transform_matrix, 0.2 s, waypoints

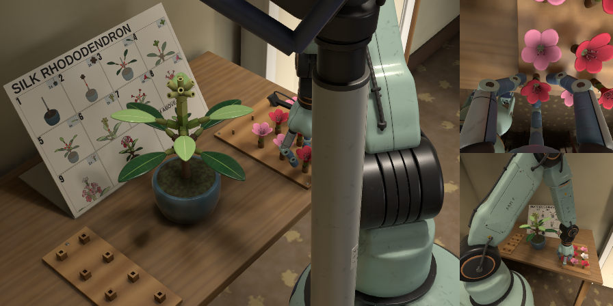R 291 -258 49, 0 0 -100, -42 -91 0, 38, tips 0 -27 146, 23 13 146, -23 13 146. Base. Camera -293 659 1016, 49 -56 -66, -75 -66 0
matrix: 0.909 -0.417 -0.003 0.291 -0.417 -0.909 0.004 -0.258 -0.004 -0.002 -1.000 0.049; gripper: 0.038; thumb: 0.000 -0.027 0.146; index: 0.023 0.013 0.146; middle: -0.023 0.013 0.146
base: 0.000 0.000 0.000

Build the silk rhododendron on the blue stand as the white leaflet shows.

matrix: 0.909 -0.417 -0.002 0.291 -0.417 -0.909 0.003 -0.258 -0.003 -0.002 -1.000 0.043; gripper: 0.023; thumb: 0.000 -0.018 0.146; index: 0.015 0.009 0.146; middle: -0.015 0.009 0.146
